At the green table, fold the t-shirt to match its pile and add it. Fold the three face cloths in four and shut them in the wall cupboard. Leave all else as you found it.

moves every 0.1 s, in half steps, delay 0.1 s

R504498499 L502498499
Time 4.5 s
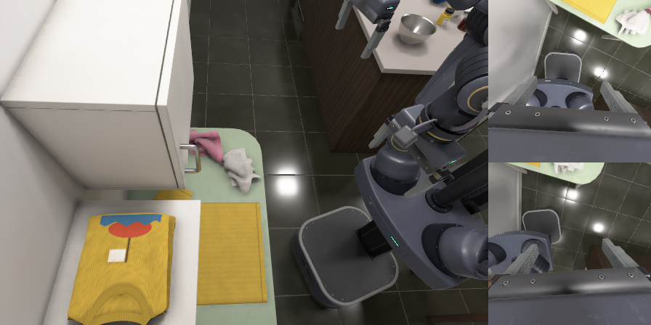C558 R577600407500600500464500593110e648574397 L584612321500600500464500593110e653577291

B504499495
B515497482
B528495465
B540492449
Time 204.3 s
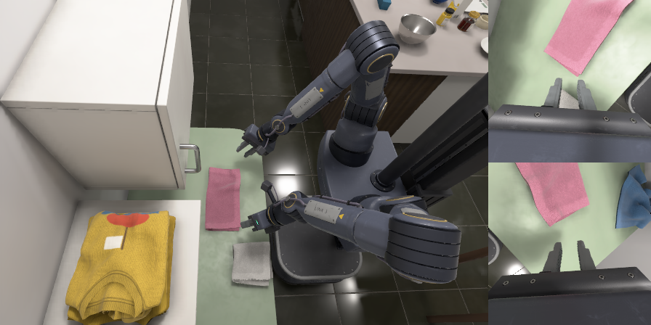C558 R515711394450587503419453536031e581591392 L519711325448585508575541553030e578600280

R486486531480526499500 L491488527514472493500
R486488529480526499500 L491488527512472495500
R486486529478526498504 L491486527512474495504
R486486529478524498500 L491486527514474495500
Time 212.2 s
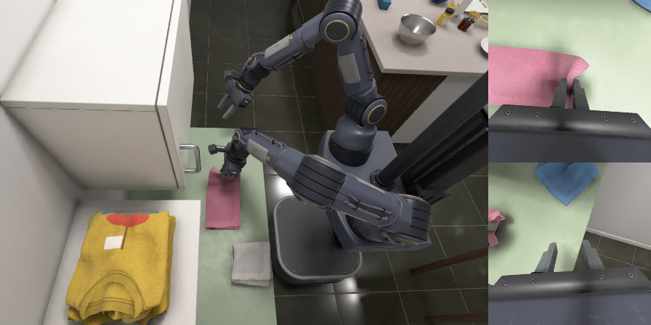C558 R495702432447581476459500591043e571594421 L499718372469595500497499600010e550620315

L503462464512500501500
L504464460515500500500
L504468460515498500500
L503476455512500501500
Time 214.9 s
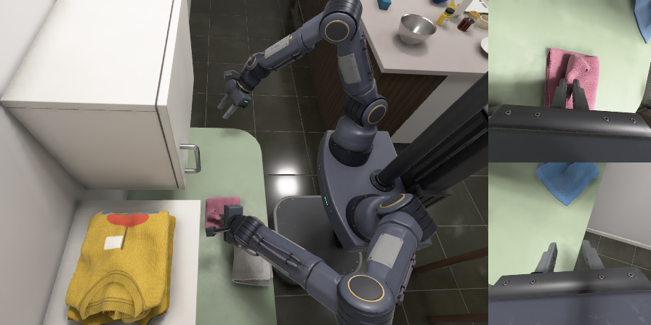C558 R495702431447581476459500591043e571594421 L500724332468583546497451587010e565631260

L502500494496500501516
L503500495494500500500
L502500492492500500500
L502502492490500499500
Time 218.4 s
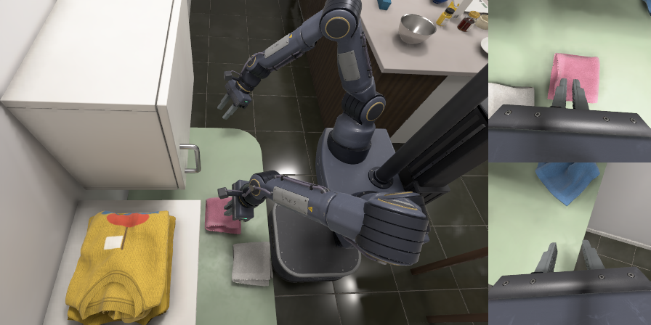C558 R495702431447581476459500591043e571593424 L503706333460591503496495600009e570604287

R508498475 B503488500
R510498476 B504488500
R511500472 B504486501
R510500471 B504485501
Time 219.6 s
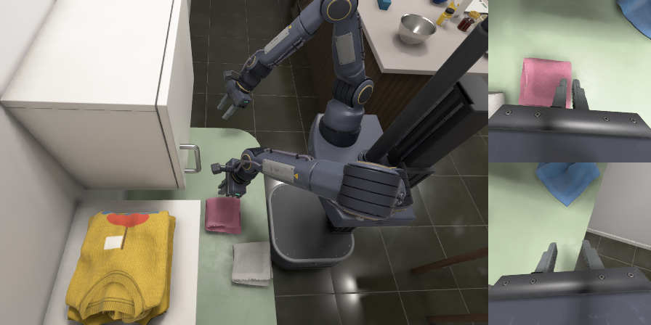C558 R495702431447581476459500591043e571590438 L497706352460591503496495600009e564604306

R509498473 B503487500
R510500476 B503488500
R510500476 B503488501
R507500481 B503490501
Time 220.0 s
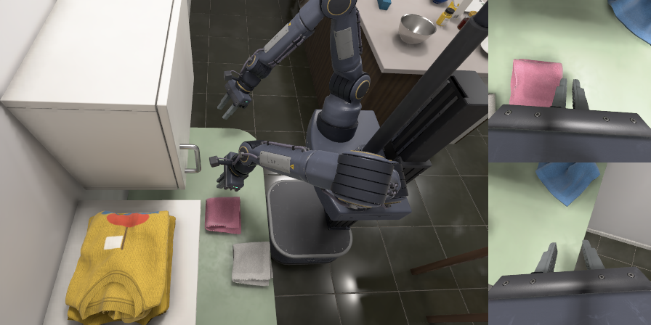C558 R495702431447581476459500591043e570589443 L496707357460591503496495600009e562604312

R506498483 B502492500
R506498485 B502493500
R507498489 B501494500
R504500493 B501496500
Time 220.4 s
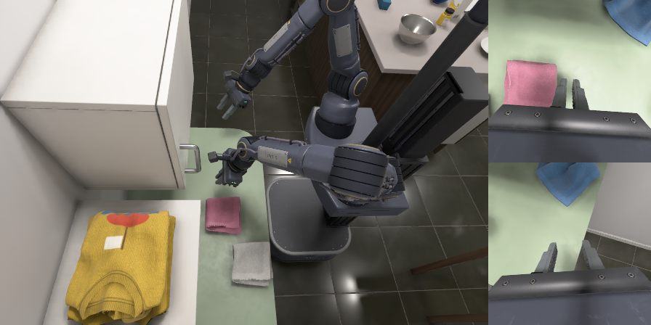C558 R495702431447581476459500591043e570589445 L495706360460591503496495600009e562604315

B501498500
R503498497
hold
hold
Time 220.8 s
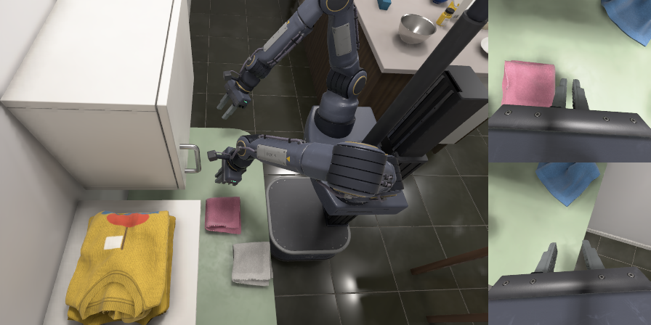C558 R495702431447581476459500591043e569589445 L495707360460591503496495600009e561604315

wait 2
R502498501 L502498501
Re506506500 Le504506499
Re515512498 L502496501e509512496
R502498501e520516493 Le514518495
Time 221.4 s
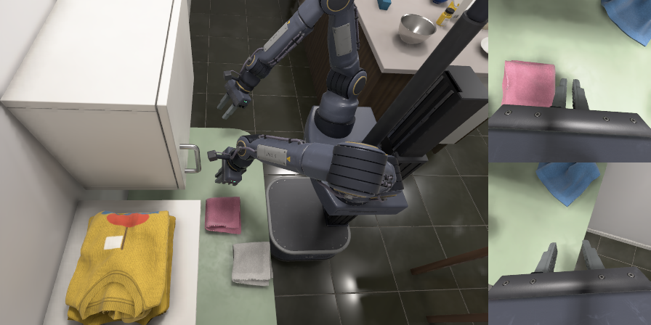C558 R495702431447581476459500591043e571590445 L495707360460591503496495600009e562605315

Re524518486 Le516522494
Re528522480 Le516524494
Re529526477 Le518526494
Re531528477 Le518528496
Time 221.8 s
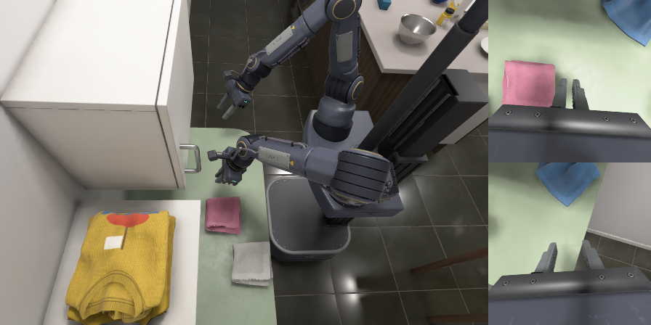C558 R495702431447581476459500591043e577594441 L495706361459591503496495600009e566610314

Re528530478 Le518528496
Re525528482 Le515526498
R502500501e522526485 L502500501e513526497
Re516522488 Le509520498
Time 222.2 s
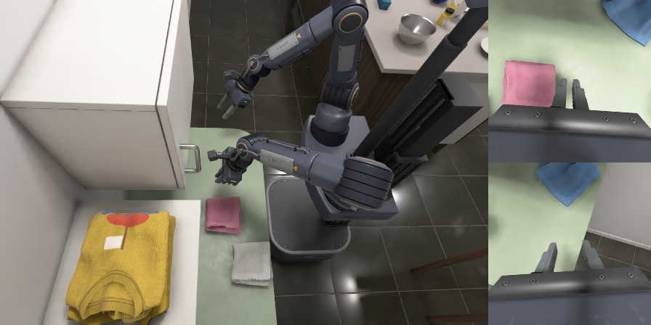C558 R495702431447581476459500591043e583600438 L495706360460591503496495600009e570615313

Re511516490 Le506516500
hold
R502500501
hold
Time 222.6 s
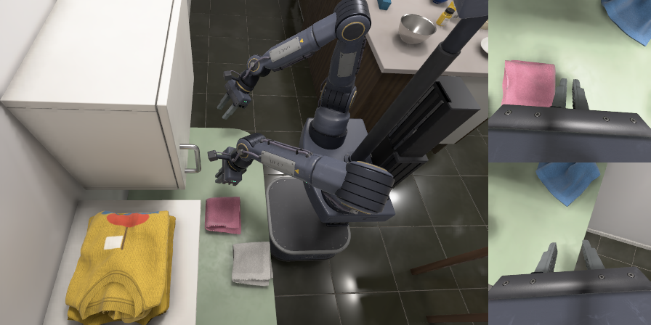C558 R495702431447581476459500591043e585602437 L495706360460591503496495600009e571617313

hold
hold
R496504501499504502500 L491504502500504506504
R489508501499510502500 L478508505499508510512
R481512501499516504500 L465514507500514516500
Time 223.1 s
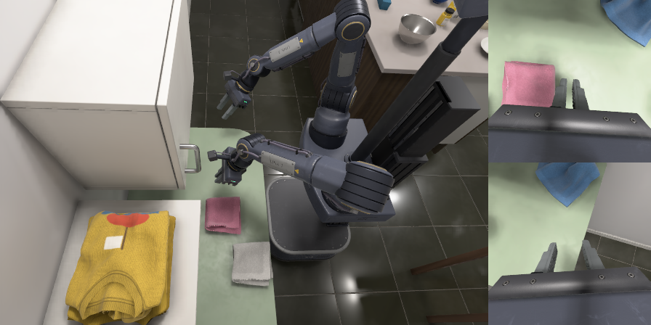C558 R494703431446581477461500592043e584603436 L493707361457590504498495600009e570618313

R473516499498520506500 L456516509500518523519
R471518499498522506500 L454516511500520525500
R473516501498524506500 L453516513500520523508
R473516501498524508500 L451516512502520523500
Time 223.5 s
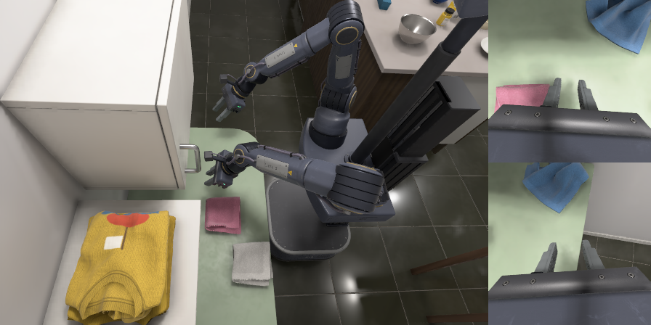C558 R488706431440578485475500597043e578605433 L483711363444582510512496599035e565621314

R473516501498522508500 L452516510502520525507e474522504
R475516502498520506500e471512525 L456514511500518525500e473524501
R475518500498520506500e463514556 L458514510500518523500e470530494
R471514490498522506500e458516541 L449512514502518515500e466530504
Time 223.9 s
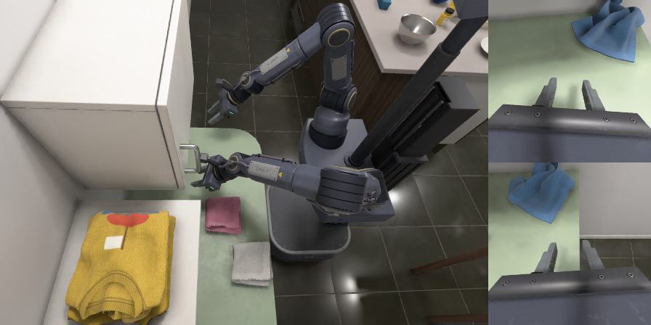C558 R482711431435576495492500600043e571608439 L473715365433571520527499596043e560626314

R466514481498522506500e461522492 L436514516503516505500e460526527
R476512479499514502500e474516473 L453506515501510502500e470516529
L480500507e488506513
L500496500e498502501
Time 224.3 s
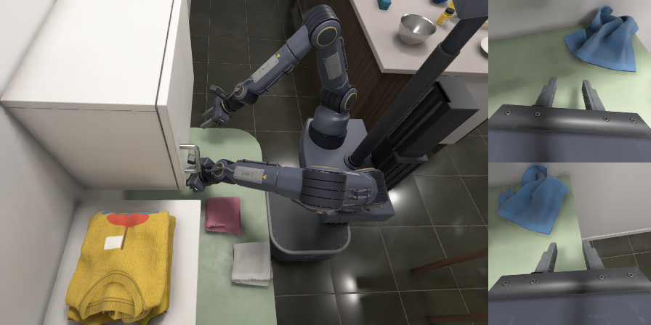C558 R476714428433574503505501600043e566611438 L462717368432568528536499593043e554629318

Le500502500
hold
L502498501
hold
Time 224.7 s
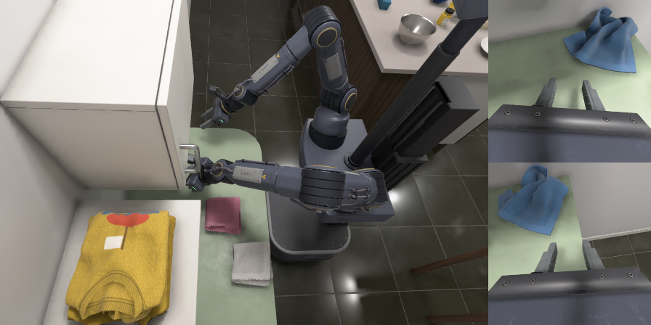C558 R476714428432574503505500600043e566611438 L462717368432568527536499593043e554629318

R502500501498502499500 L500498500
R490506491498508501500 L480502505500504500500e484522492
R476512481499514502500 L455508515502510499500e465556474
R467516475499518502500 L438514517502512499500e455586459
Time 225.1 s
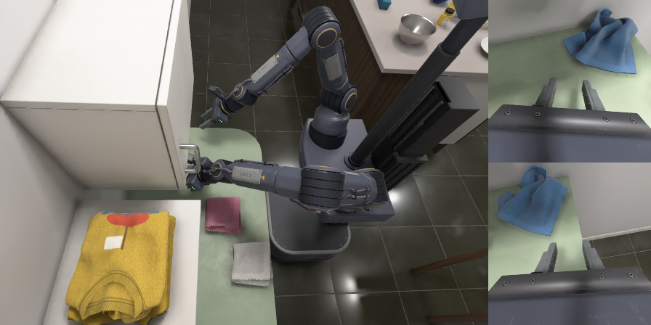C558 R475714427432573505509502600043e564613434 L458717369432568529538499592043e551635316

R466518472497522503500 L429512519504514501500
R464518470497524503500 L427510518504514501500
R464518470497524503500 L425510520502516501500
R469518475497520503500 L435508518502514501500
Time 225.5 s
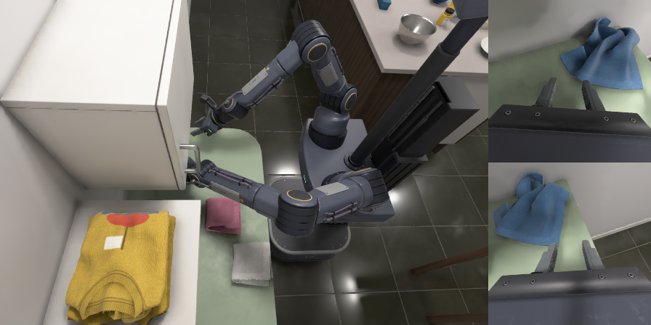C558 R466719420433573515525503597043e557620426 L442720373437568538547496588043e540658311

R481512485498514501500 L458506510502508501500
R492504492 L480502507501506502500
R498500499499502502500 L495498505
L500498500
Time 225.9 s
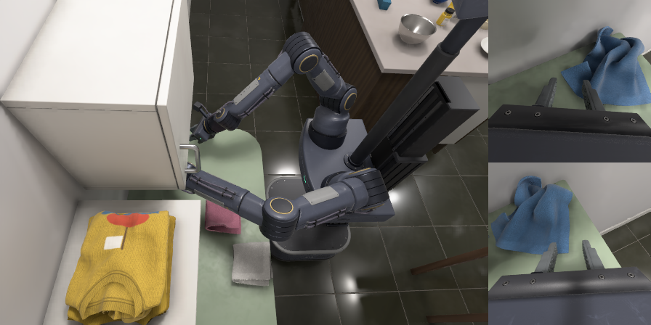C558 R462721417434572520534505594043e554623424 L434722375439567543553494584043e537667313

hold
hold
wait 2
R501496502 L503498503
hold
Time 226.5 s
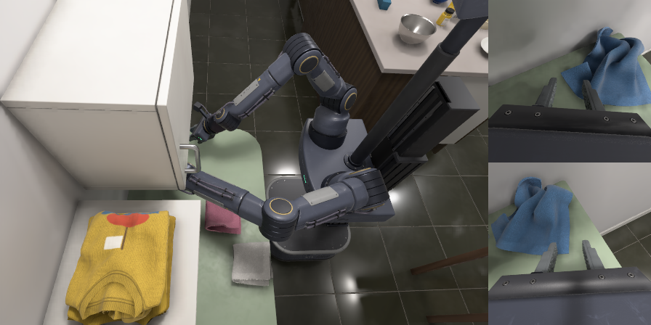C558 R462721417433572520534505594043e554623423 L434722375439567543553494584043e537667313

R501498502
hold
hold
R498502501500502500500 L495500505
R494506498 L488502507498504499500
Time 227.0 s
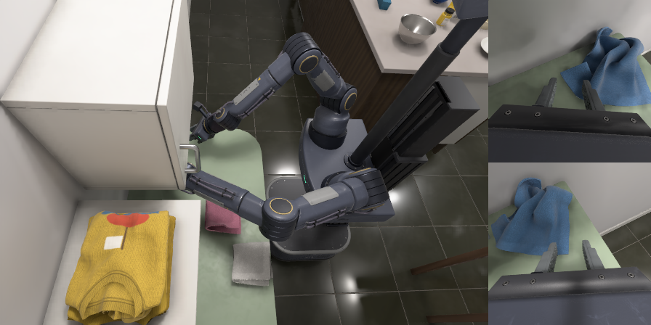C558 R462721417433572521534505594043e554624424 L433722376439567543553495585043e537667313

R490510497500504500500 L482508512498508499500
R488512497500506500500 L476510514500508500500
R486514496500506500500 L473510516501508498500
R486514496500506500500 L473510516499510498500
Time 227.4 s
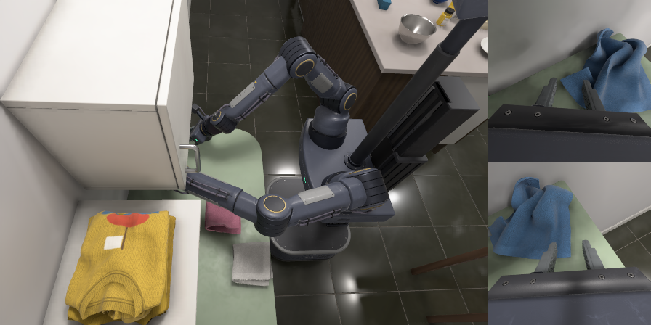C558 R459724417435572523538505592043e551627422 L428724378442568546558494581043e533675320

R490514497500504500500 L482512512498508499500
R494512500500504500500 L490512508
R498512501 L497512503
R500512500 L501510502
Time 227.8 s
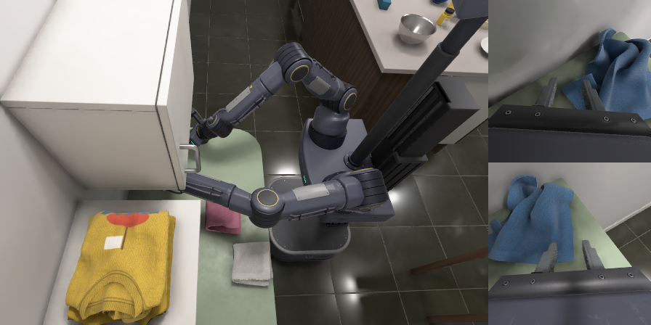C558 R457727416435572525541505591043e548630421 L425727380444568548561495579043e531679325

R502512501 L502512501500502500500
R504510501 L502512501
R502508501 L504508501
R502504501 L504502501
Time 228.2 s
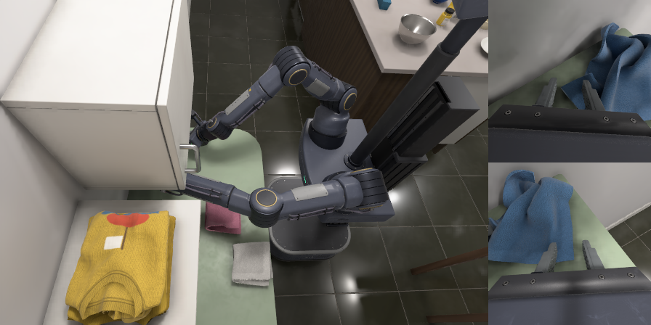C558 R457730416435572525541505591043e548632419 L425730380445568548562495578043e531681326

L502502501
hold
hold
R502502501500500500495 L502502501500500500494
hold
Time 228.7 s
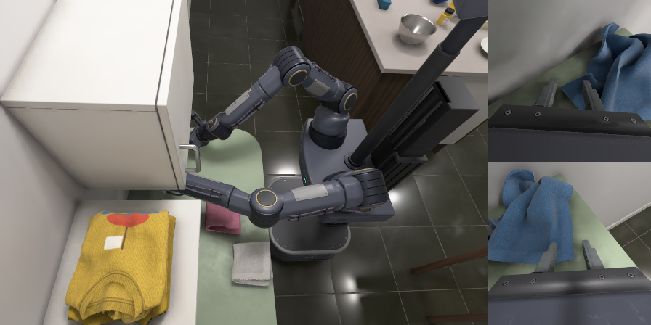C558 R457730416435572525541505591043e548632419 L425730380445568548562494578044e531681326

hold
hold
hold
hold
R502502501500500500494 L504500501498498499493
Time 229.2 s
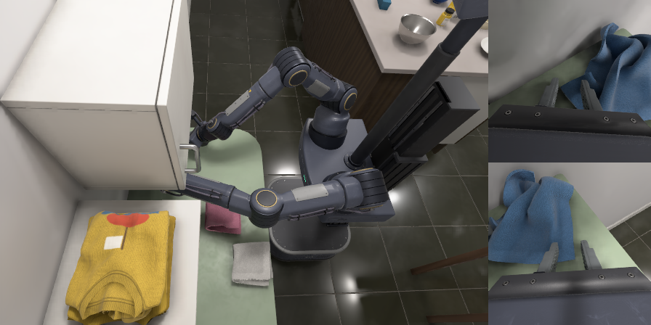C558 R457730416435572525541505591038e548632419 L425730380445568549562494578038e531681326

R501502498 L505500503
R501502496501500498494 L505502503498500501494
R499500496 L507502506
R499502496500500500493 L507502506500500500495
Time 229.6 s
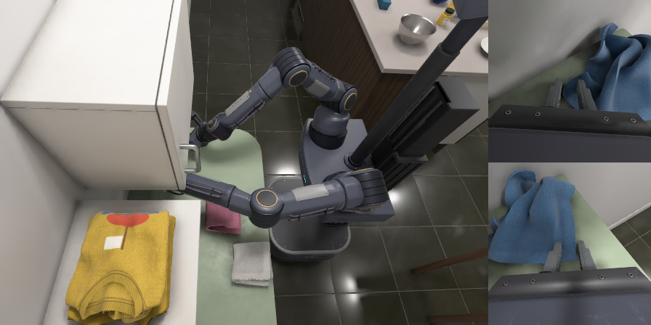C558 R456730415435572525541505591026e547632419 L425730381444568548562495579025e531680325

R500502494 L507502506
R500502494500500500494 L507502506498500499493
R500502494 L508502508
R499502496501500498493 L507502506500500500494
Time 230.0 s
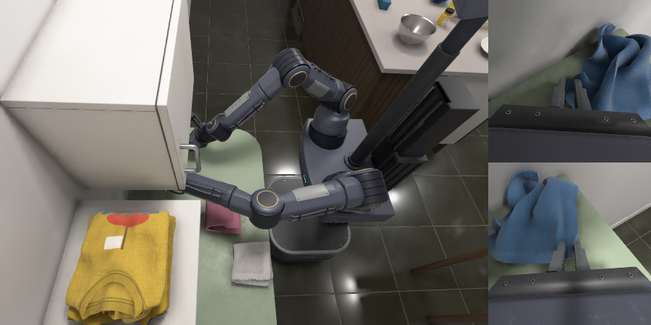C558 R456730414435571525541506591013e547633418 L426730382444568548561495579013e531680325

R500502494501500498493 L507502506500500500494
R499502496 L507502506
R498502493 L508502508
R498502493 L507502506
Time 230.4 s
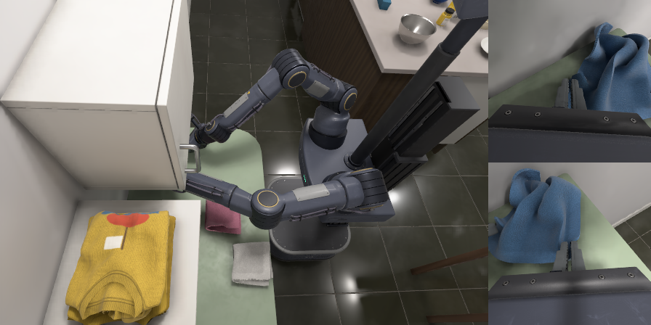C558 R455730413435572525541505591005e547633418 L427730383444568548561495579004e531679324

L507502506
R501502496
hold
hold
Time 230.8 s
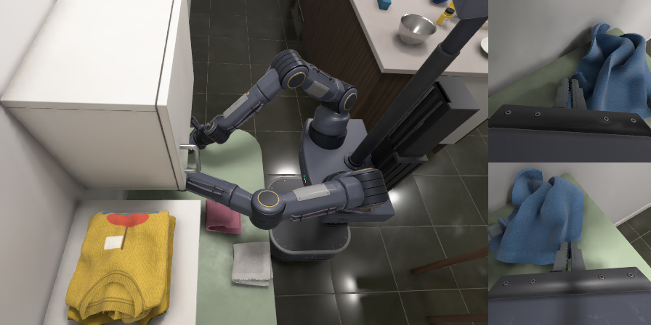C558 R455730412435572525541505591005e546634418 L428730384444568548561495579004e531678324

hold
R506498502 L504498501
R508494502 L506494500
R512486503 L511488499500500500495
R514482504 L513482497
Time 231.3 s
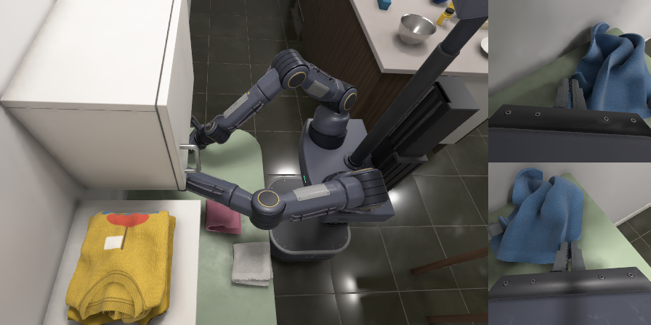C558 R456729412435572525541505591005e548632418 L428729384444568548561495579004e532677323

R519482505501498498500 L520480495500498500500e507486479
R528486505499498496500 L528482495498496499500
R536486503499498496500 L537486493498494501500
R541488502500496494500 L544488491498492501500
